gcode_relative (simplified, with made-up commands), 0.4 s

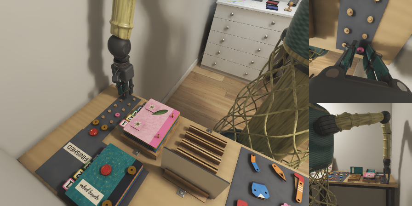R 701 -363 838, 0 0 -100, 56 -83 0, 27. Base. Camera 834 220 1375, -31 -62 -72, -91 42 3

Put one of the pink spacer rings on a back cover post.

G91 G1 X-0.2 Y0.1 Z-8.1
